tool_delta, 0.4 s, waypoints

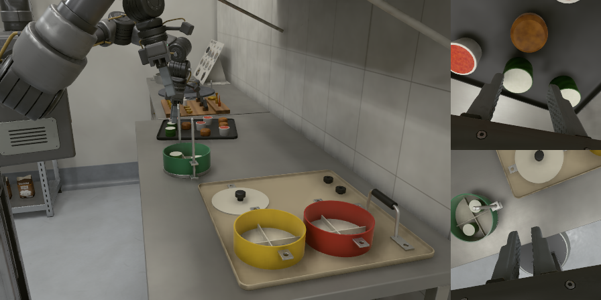R -138 191 955, 24 97 3, 11 0 -99, 16. L -216 428 1545, -16 99 -4, 22 -1 -97, 54. Base. Camera 484, 0 35 94, 100 0 0

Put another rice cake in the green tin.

R500501500500500500500 L496489502500499499500 B500500500
